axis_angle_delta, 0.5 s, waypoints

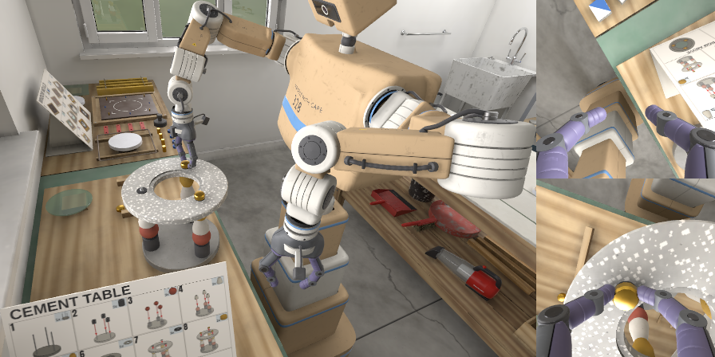R 412 -158 1063, -1 0 -100, -29 96 0, 21, tips 0 -19 144, 0 19 145. L 331 380 1102, 0 -1 -100, 90 -43 1, 42, tips 0 29 146, 0 -29 146. Base. Camera 573 700 1634, -38 -72 -59, -91 41 8

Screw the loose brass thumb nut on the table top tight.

right position: 0.6 0.1 0.1; rotation: -0.29 -0.76 -0.58 0.8; gripper: 2.8; thumb: 0.0 -0.5 0.0; index: 0.0 0.5 0.0
left position: 0.1 0.0 -0.1; gripper: 4.2; thumb: 0.0 0.0 0.0; index: 0.0 0.0 0.0
base: 0.0 0.0 0.0
